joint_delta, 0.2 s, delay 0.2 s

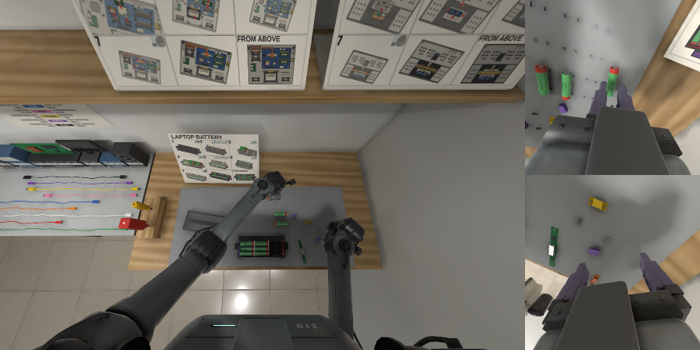R joints -24 -9 10 109 34 -83 -92, 259 -314 87, 0 0 -100, 71 -70 0, 94. L joints 24 -11 -37 50 -21 -74 154, 450 -54 59, 0 0 -100, 99 10 0, 22. Torso joints 641. Base. Head 0 69. Camera 216 0 948, 36 0 -93, 0 -100 0

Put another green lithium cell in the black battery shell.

L515490488441521542489508 B500500500 E500500
